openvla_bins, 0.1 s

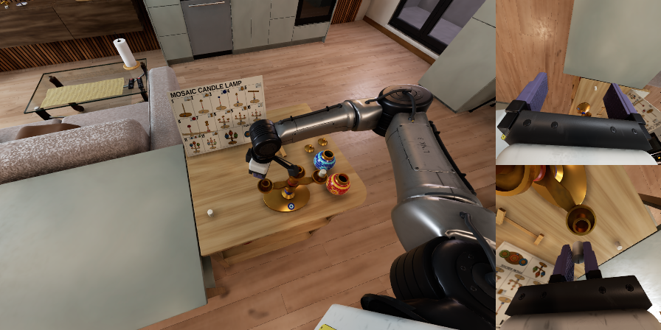R 43 23 633, 0 53 84, -34 79 -50, 19. L -405 235 216, 0 54 84, -35 -79 50, 94. Base. Camera 754, 0 -54 -84

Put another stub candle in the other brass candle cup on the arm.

132 129 124 127 126 122 0 128 128 128 128 128 128 255 128 128 128
